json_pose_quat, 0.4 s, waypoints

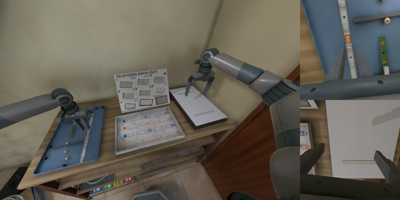R 660 -414 174, 0 0 -100, 0 -100 0, 128. L 560 350 49, 0 0 -100, -10 99 0, 25. Base. Camera 139 -12 610, 75 -10 -66, -14 -99 0
{"right": {"position": [0.660, -0.414, 0.174], "rotation": [0.000, -1.000, 0.000, 0.001], "gripper": 0.128}, "left": {"position": [0.560, 0.350, 0.049], "rotation": [0.002, -0.052, 0.999, 0.000], "gripper": 0.025}, "base": [0.000, 0.000, 0.000]}

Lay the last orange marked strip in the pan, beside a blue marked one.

{"right": {"rotation": [0.001, -1.000, 0.000, 0.001]}, "left": {"position": [0.560, 0.348, 0.016], "rotation": [0.002, -0.053, 0.999, 0.000]}, "base": [0.000, 0.000, -0.001]}
